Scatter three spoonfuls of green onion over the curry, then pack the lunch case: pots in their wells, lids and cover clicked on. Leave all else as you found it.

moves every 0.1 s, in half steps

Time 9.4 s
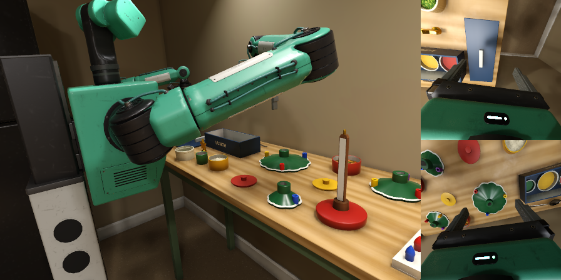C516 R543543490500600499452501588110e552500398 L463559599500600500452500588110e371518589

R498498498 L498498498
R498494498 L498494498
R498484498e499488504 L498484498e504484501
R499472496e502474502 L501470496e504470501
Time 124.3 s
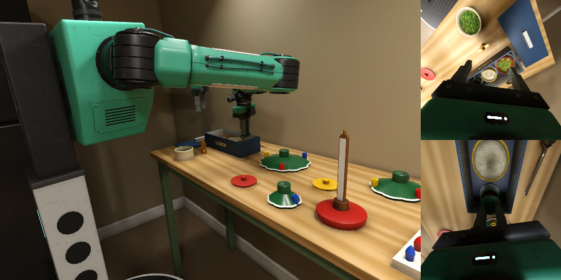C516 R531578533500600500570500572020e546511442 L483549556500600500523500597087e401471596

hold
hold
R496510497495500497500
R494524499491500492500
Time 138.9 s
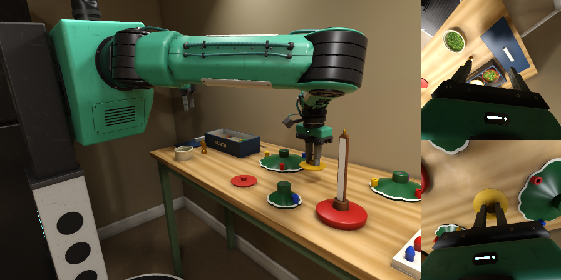C516 R573585453500600500459500591020e547505365 L468549575500600500523500597087e379474599

R446460593500496500500e526496571
R445474599e524506579
R442484600500496500500e523508586
R442488600e520510592
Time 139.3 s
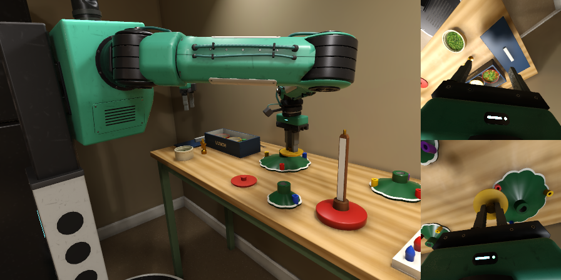C516 R563581471500600500457500590020e552505381 L468549576500600500523500597087e379474599

R442490600500496502500e516508599
R442490600
R442490600502496500500
R442490600
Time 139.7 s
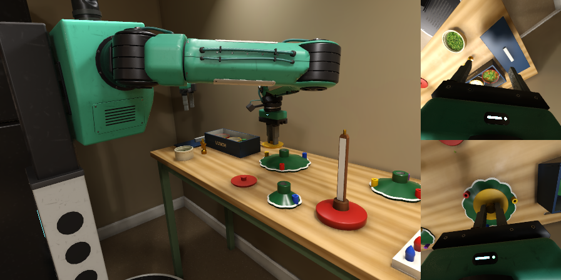C516 R550579495499600500455500589020e555506401 L468549576500600500523500597087e379474599

R443490598500496500500
R443488598500496500500
R442488600
R442490600502498498500
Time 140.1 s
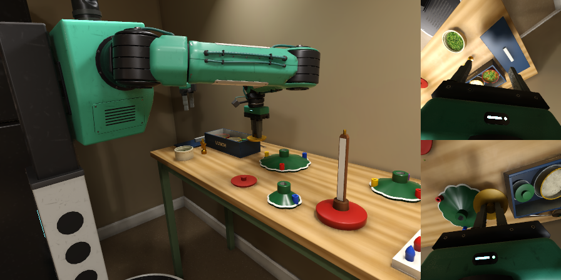C516 R538577517499600500453500588020e553508422 L468549576500600500523500597087e379474599

R443490598502496498500
R445490599
R445488599500496500500
R445490597500496500500
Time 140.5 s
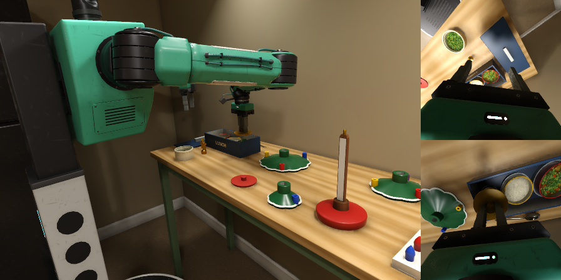C516 R527575538500600499450500587020e546508444 L468549576500600500523500597087e379474599

R446490591502496500500
R455494578
R471506549
R487516522
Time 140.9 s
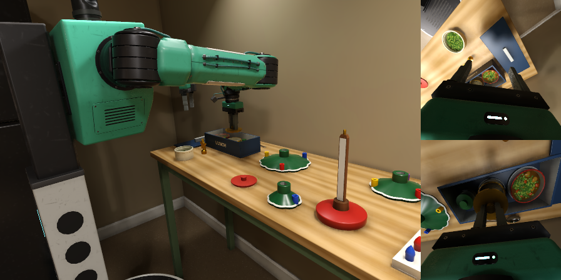C516 R519576553500600500449500586020e537509460 L467549576500600500523500597087e379474599

R497514504
R498506498
hold
R498500498
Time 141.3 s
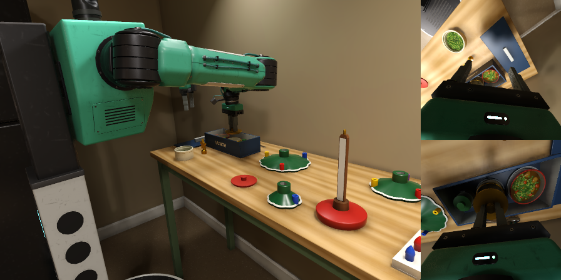C516 R519577553500600500449499586020e536510461 L468549576500600500523500597087e379474599

hold
hold
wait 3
R501498494
hold
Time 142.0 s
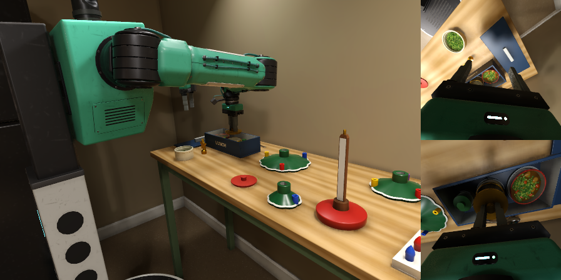C516 R519578553500600500449499586020e536510461 L467549576500600500523500597087e379474599

hold
hold
R497510493501500496500
R496524491504500493500
R495532493504498493500
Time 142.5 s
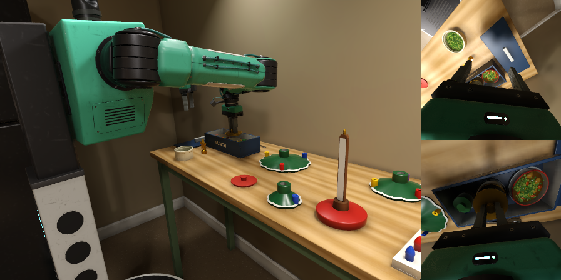C516 R518579552501600501449500586020e536511460 L468549576500600500523500597087e379474599

R499530496503500495500
R498522498503500496500
R498514498
R497508495
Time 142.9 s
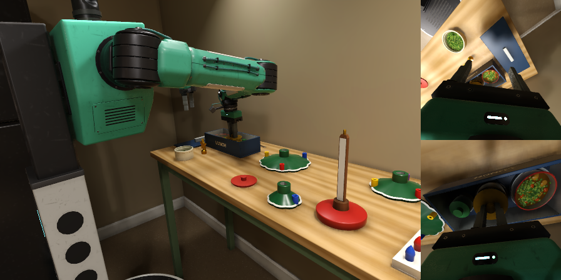C516 R518585552505600503449500586020e536513460 L468549576500600500523500597087e379474599

hold
R497500493
R495502493
R495502495498500502500
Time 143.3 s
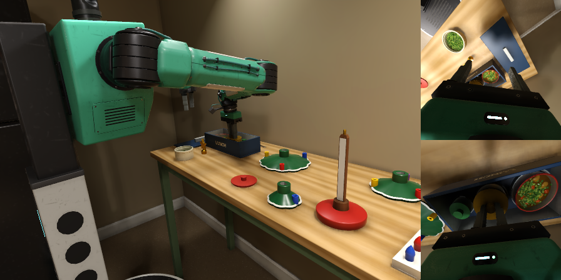C516 R518586551505600503449500586020e536513460 L467549576500600500523500597087e379474599

R497506495497500505500
R499508496496500509500
R501514496496500509500
R501522496
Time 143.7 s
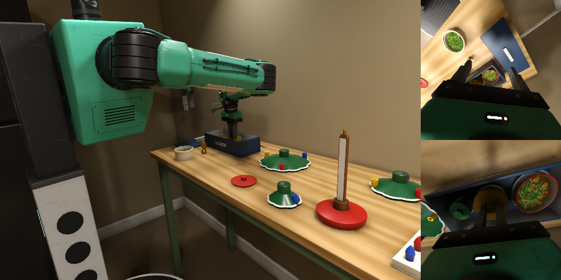C516 R517586551502600500449501586020e535514461 L467549576500600500523500597087e379474599

R500530498
R501538496
R501544496
R503546496
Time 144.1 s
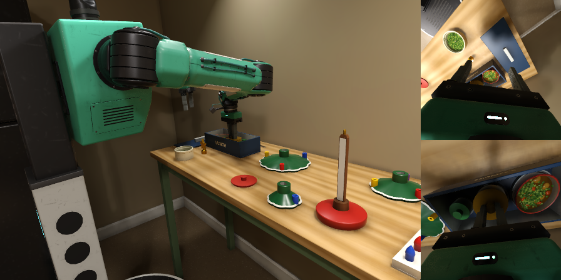C516 R517587552503600498449503586020e534514463 L467549575500600500523500597087e379474599

R503544496
R503536495
R503526495
R503512495
